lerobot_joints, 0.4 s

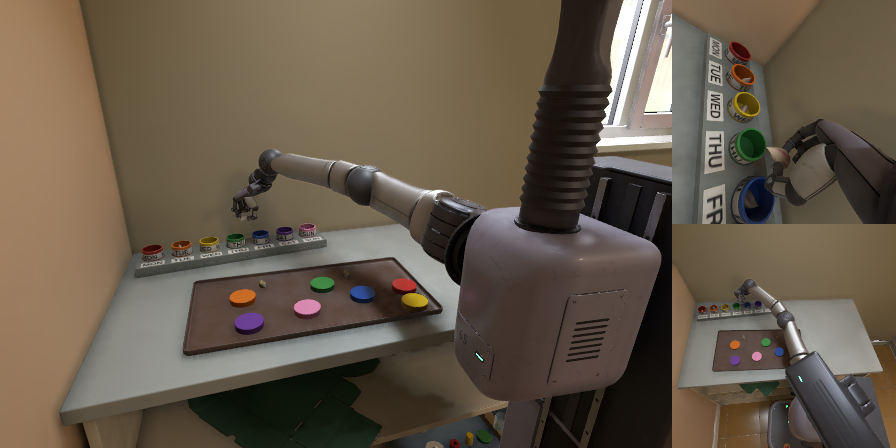R joints 104 79 79 38 -89 -57 -3, 440 -691 95, 0 0 -100, 78 -62 0, 6, tips 15 25 90, 15 51 91, 6 37 56, -8 35 50. Torso joints 726. Base. Camera 374 356 461, -18 -92 -35, -98 19 0
{"j1.pos": 104.4, "j2.pos": 78.5, "j3.pos": 78.6, "j4.pos": 38.1, "j5.pos": -88.7, "j6.pos": -57.0, "j7.pos": -2.7, "grip.pos": 8, "thumb_x.pos": 14.5, "thumb_y.pos": 25.0, "thumb_z.pos": 90.0, "index_x.pos": 15.0, "index_y.pos": 51.4, "index_z.pos": 90.9, "middle_x.pos": 5.6, "middle_y.pos": 36.6, "middle_z.pos": 55.6, "ring_x.pos": -8.3, "ring_y.pos": 34.8, "ring_z.pos": 49.7, "t1.pos": 726.1, "forward.pos": 0.0, "left.pos": 0.0, "turn_left.pos": 0.0}

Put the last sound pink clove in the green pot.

{"j1.pos": 104.8, "j2.pos": 79.2, "j3.pos": 78.7, "j4.pos": 38.7, "j5.pos": -89.0, "j6.pos": -57.2, "j7.pos": -2.8, "grip.pos": 4, "thumb_x.pos": 14.6, "thumb_y.pos": 27.4, "thumb_z.pos": 89.0, "index_x.pos": 15.5, "index_y.pos": 48.6, "index_z.pos": 89.9, "middle_x.pos": 5.6, "middle_y.pos": 36.6, "middle_z.pos": 55.5, "ring_x.pos": -8.2, "ring_y.pos": 34.8, "ring_z.pos": 49.6, "t1.pos": 726.1, "forward.pos": 34.3, "left.pos": 4.4, "turn_left.pos": 0.0}
